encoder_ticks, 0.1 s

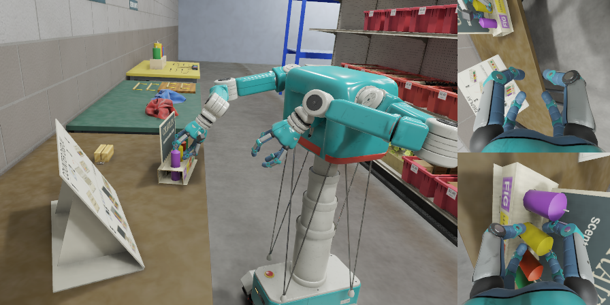R joints 81 20 -70 77 44 -84 125, 603 -37 85, 58 -9 -81, 48 -77 43, 39, tips 0 -26 122, 27 0 123, 0 27 123, -26 0 123. L joints 35 85 -21 133 -99 61 -112, 431 283 181, 51 -37 -77, -86 -27 -44, 44, tips 0 29 123, 28 0 123, 0 -28 123, -29 0 123. Torso joints 388. Base. Camera 830 1112 523, -32 -88 -35, -95 32 5
2966,2281,1256,2928,2546,1092,3472,39,0,-26,122,27,0,123,0,27,123,-26,0,123,2448,3020,1804,3561,924,2742,778,44,0,29,123,28,0,123,0,-28,123,-29,0,123,388,0,0,2048

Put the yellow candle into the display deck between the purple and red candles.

2985,2289,1274,2946,2561,1064,3468,39,0,-25,122,27,0,122,0,27,123,-25,0,123,2448,3021,1804,3562,924,2742,778,43,0,28,123,28,0,123,0,-28,123,-28,0,123,388,0,0,2048
